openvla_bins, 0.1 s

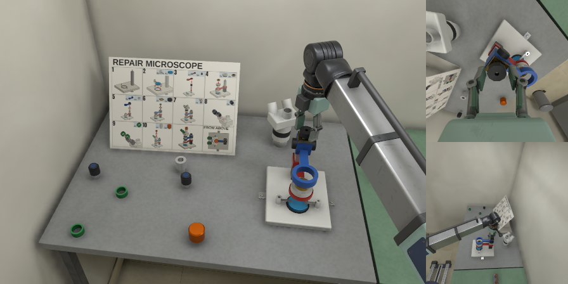R 257 -32 1054, 0 74 67, 51 58 -63, 46. Base. Camera 891, 1 -74 -67

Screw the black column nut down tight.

128 128 128 128 97 100 124 128 128 128
